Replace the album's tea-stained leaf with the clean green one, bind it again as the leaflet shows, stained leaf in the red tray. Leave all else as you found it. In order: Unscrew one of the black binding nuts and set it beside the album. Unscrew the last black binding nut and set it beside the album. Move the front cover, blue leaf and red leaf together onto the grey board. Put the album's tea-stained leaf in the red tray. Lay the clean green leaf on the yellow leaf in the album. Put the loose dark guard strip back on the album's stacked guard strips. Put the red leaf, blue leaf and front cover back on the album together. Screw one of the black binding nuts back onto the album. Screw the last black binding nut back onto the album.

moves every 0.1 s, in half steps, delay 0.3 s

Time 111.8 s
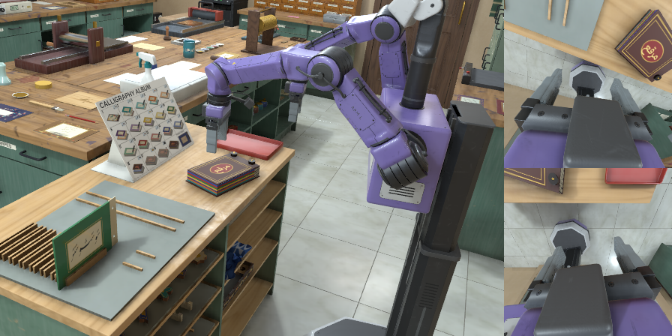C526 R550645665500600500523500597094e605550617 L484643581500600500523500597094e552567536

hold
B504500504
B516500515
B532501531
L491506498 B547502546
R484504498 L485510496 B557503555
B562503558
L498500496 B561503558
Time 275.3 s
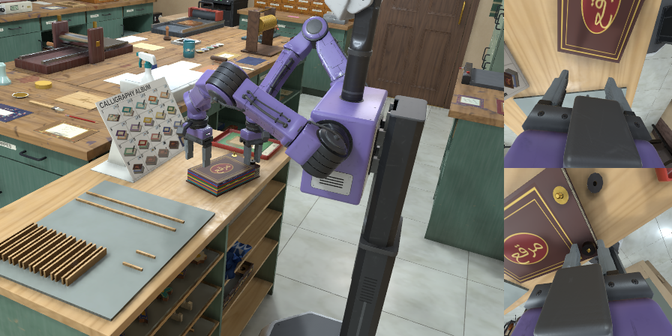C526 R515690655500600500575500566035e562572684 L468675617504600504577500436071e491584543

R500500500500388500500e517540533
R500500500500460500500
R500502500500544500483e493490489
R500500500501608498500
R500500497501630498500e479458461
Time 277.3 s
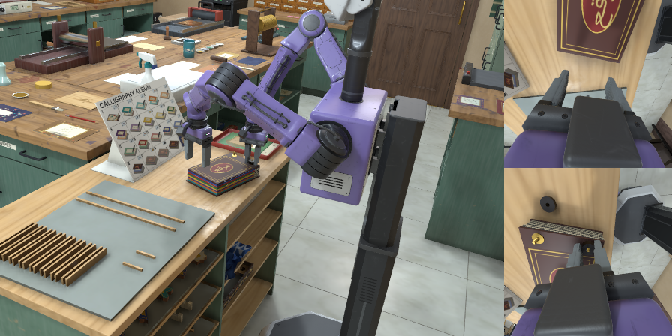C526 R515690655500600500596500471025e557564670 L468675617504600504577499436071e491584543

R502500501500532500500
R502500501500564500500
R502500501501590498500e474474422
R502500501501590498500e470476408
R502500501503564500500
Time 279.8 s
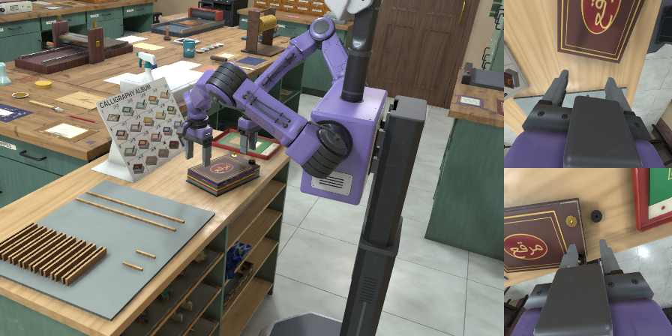C526 R510684669500600500541500591043e571576692 L468675617504600504577500436071e491584543

R490506533502362501500e521554534
R491524528500380500500
R492544524500406500500
R495556514500444500500
R498554506
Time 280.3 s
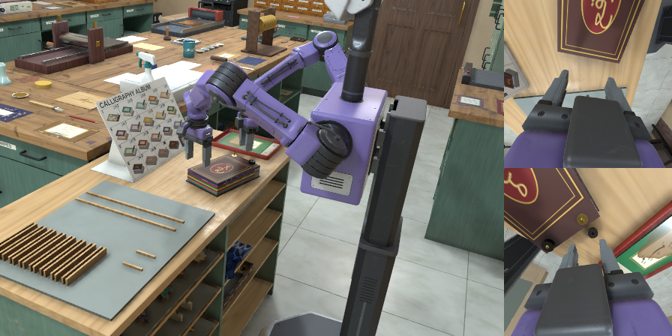C526 R508685677500600500441500581043e576588701 L468675617504600504577500436071e491584543

R500536500500494500500
hold
hold
hold
hold
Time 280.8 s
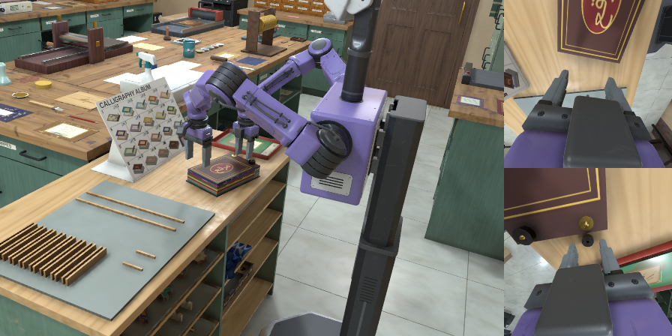C526 R507695678501600500423501564043e573593702 L468675617504600504577499436071e491584543

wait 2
R500510500
R501520498500500500497
R503532500e492518504
R503536500500500503500
R500530500
R500522500
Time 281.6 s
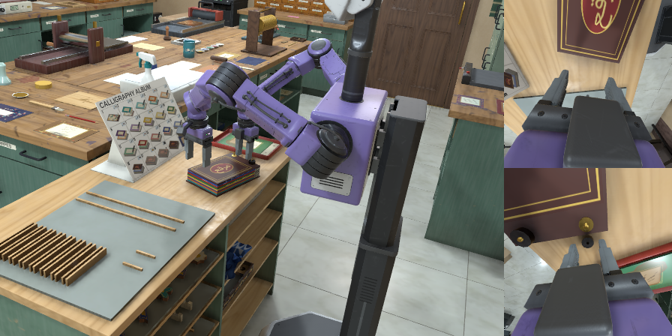C526 R507696678500600500423500564040e572594702 L468675617504600504577500436071e491584543

R500510500500500500500
R500504500500500500460
R500500500
hold
hold
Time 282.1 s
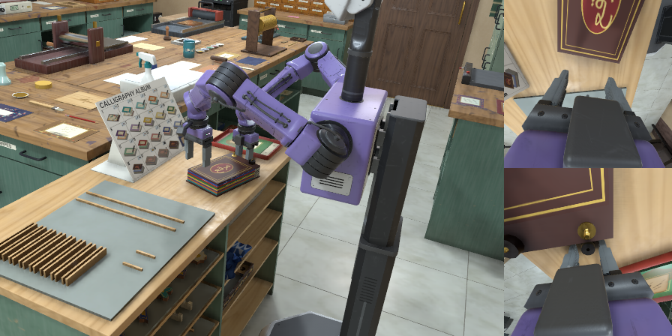C526 R507702678499600500423500564040e570597702 L468675617504600504577499436071e491584543

R500496500
R500472500
R498442499500498500500
R496410495500490500500
R495396491500474500500e536470500
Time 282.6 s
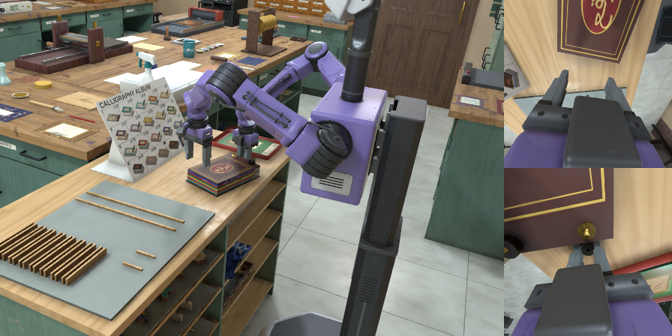C526 R507702678499600500423500564023e570597702 L468675617504600504577499436071e491584543

R493418489501436498500e528488504
R492454491501398498500e514512508
R492486494501370498500e501524508
R489496494500362500500e498528509
R492496491500360500500e501524508
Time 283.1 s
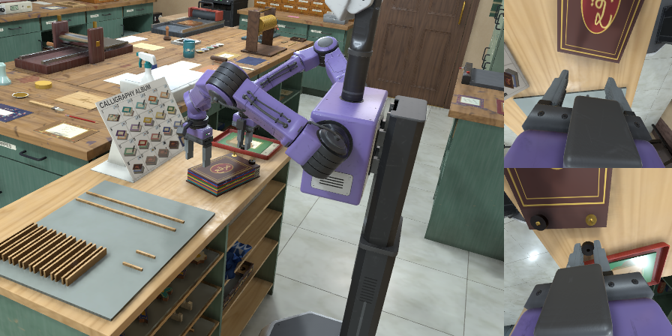C526 R506684677499600500410499545023e577591703 L468675617504600504577500436071e491584543

R491496488502360501500e495526506
R491498488502360501500
R489500489502360501500
R487500490500360500500
R487498487499362502500e490524503
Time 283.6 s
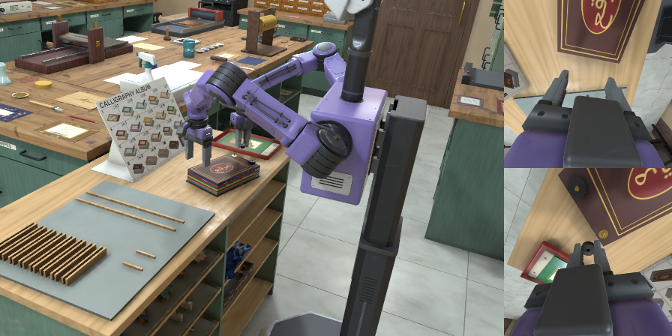C526 R504683675500600500417500444023e577597704 L468675617504600504577500436071e491584543

R489500489500364500500e490524503
R490500490502372501500e495522504
R493500492502398501500
R495498494499430502500
R498498496500462500500
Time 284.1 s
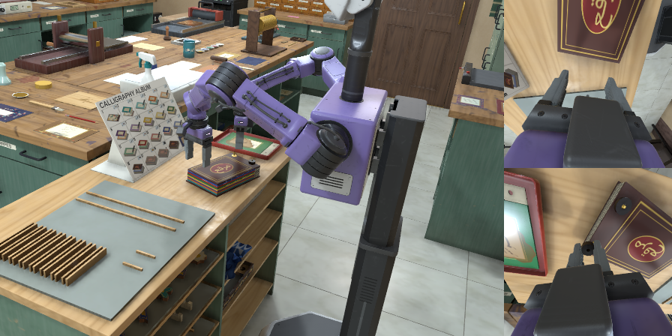C526 R502683673500600500508500400023e575601705 L468675617504600504577499436071e491584543

R498500499
R500500500500496500500
hold
hold
hold
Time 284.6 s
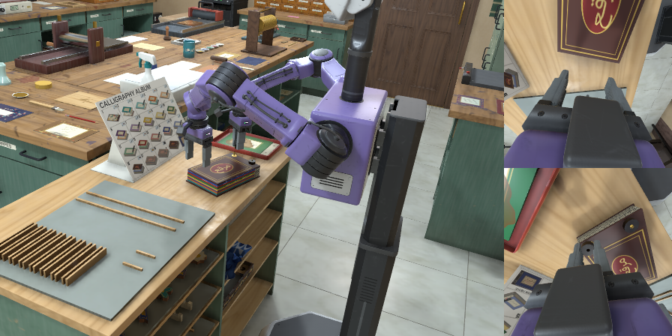C526 R501683672499600500548501412023e574603705 L468675617504600504577499436071e491584543

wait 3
R497502498
R494504495
R492504494501498498500
R491504493
R491504493
R491506493
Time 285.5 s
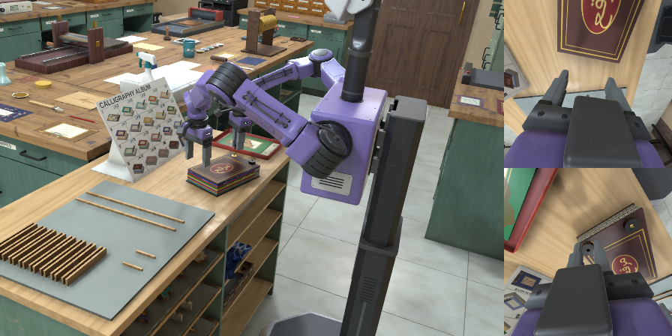C526 R500683672499600500548500412023e574603705 L468675617504600504577499436071e491584543

R492508494
R494510495
R497512498
R498512499
R500512500
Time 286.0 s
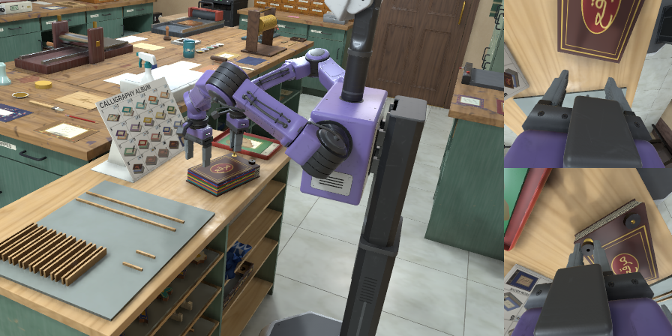C526 R498684670500600500548500413023e570603704 L468675617504600504577499436071e491584543

R501512498
R501514498
R500514500
R500512500
hold
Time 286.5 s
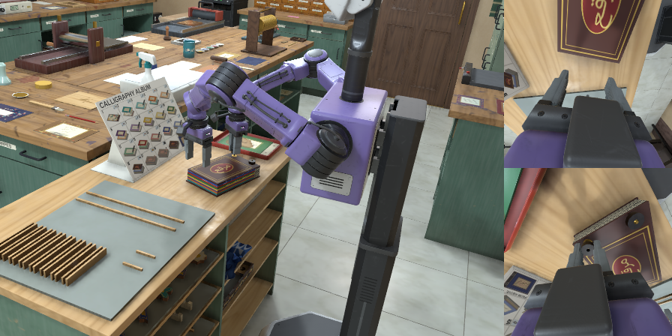C526 R498687670500600500548500413023e569604704 L468675617504600504577499436071e491584543

hold
hold
R500504500498550499500e498498499
R501504498498600499500
R501504498498638499500
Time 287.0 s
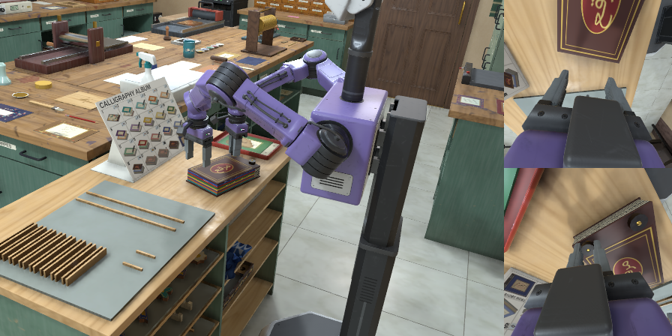C526 R498689670500600500549500413023e569604703 L468675617504600504577500436071e491584543

R501504498500644500500e493478492
R501504498498646499500
R501504498498646499500
R501504498498646499500e487474487
R500504497500646500500
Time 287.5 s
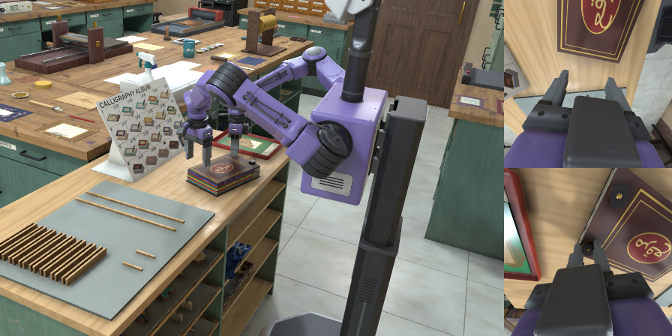C526 R498689670500600500483500401023e568601702 L468675617504600504577500436071e491584543

R500504497498648499500e488472486
R500504497498648499500
R500504497498646499500e485468481
R500504497498646499500
R500504497498646499500e482464474
